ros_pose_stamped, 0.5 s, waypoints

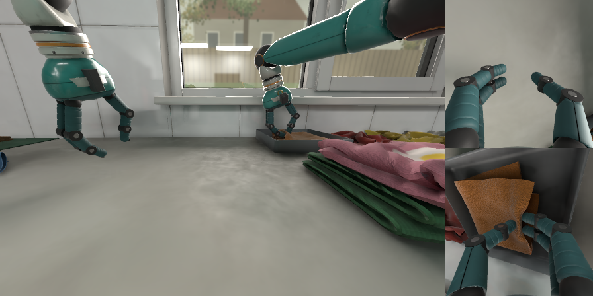R 689 -214 830, 5 -35 -93, 2 94 -35, 9, tips 0 -13 144, 12 13 146, -12 13 146. L 479 229 841, 31 0 -95, 86 -42 28, 39, tips 0 29 146, 12 -28 147, -12 -28 147. Base. Head 0 15. Camera 183 0 906, 97 0 -26, 0 -100 0
right_pose: {position: {x: 0.6890, y: -0.2139, z: 0.8299}, orientation: {x: 0.006, y: 0.983, z: -0.179, w: 0.026}}
right_gripper: {position: 0.0086}
right_thumb: {thumb_x: 0.0000, thumb_y: -0.0129, thumb_z: 0.1441}
right_index: {index_x: 0.0115, index_y: 0.0128, index_z: 0.1461}
right_middle: {middle_x: -0.0115, middle_y: 0.0128, middle_z: 0.1455}
left_pose: {position: {x: 0.4788, y: 0.2286, z: 0.8410}, orientation: {x: 0.832, y: 0.533, z: 0.132, w: 0.082}}
left_gripper: {position: 0.0392}
left_thumb: {thumb_x: 0.0000, thumb_y: 0.0287, thumb_z: 0.1455}
left_index: {index_x: 0.0115, index_y: -0.0275, index_z: 0.1467}
left_middle: {middle_x: -0.0115, middle_y: -0.0278, middle_z: 0.1471}
base: {forward: 0.0000, left: 0.0000, turn_left: 0.000}
head: {pan: 0.000, tilt: 0.262}

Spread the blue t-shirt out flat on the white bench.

right_pose: {position: {x: 0.6890, y: -0.2105, z: 0.8325}, orientation: {x: 0.006, y: 0.983, z: -0.180, w: 0.026}}
right_gripper: {position: 0.0337}
right_thumb: {thumb_x: 0.0000, thumb_y: -0.0265, thumb_z: 0.1453}
right_index: {index_x: 0.0115, index_y: 0.0252, index_z: 0.1463}
right_middle: {middle_x: -0.0115, middle_y: 0.0255, middle_z: 0.1464}
left_pose: {position: {x: 0.4788, y: 0.2288, z: 0.8413}, orientation: {x: 0.832, y: 0.533, z: 0.132, w: 0.082}}
left_gripper: {position: 0.0390}
left_thumb: {thumb_x: 0.0000, thumb_y: 0.0288, thumb_z: 0.1455}
left_index: {index_x: 0.0115, index_y: -0.0272, index_z: 0.1467}
left_middle: {middle_x: -0.0115, middle_y: -0.0275, middle_z: 0.1470}
base: {forward: 0.0000, left: 0.0002, turn_left: 0.000}
head: {pan: 0.002, tilt: 0.262}
